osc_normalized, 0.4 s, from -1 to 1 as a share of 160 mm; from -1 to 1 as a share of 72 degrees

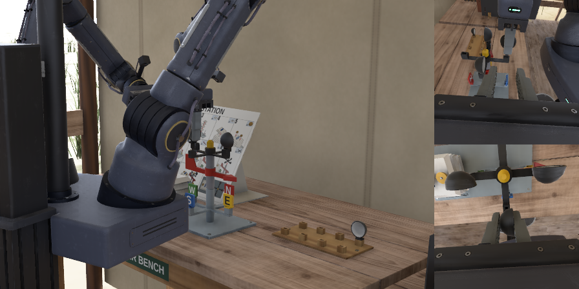R 352 -85 248, 1 0 -100, -26 -97 0, 20. L 387 32 287, -25 -87 -42, -96 27 0, 31. Base. Camera -960 -997 533, 83 53 -19, 54 -84 0

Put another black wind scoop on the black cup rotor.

[0.003, 0.004, -0.047, 0.000, 0.000, 0.000, 1.00, 0.000, 0.000, 0.000, 0.000, 0.000, 0.000, 0.45, 0.000, 0.000, 0.000]
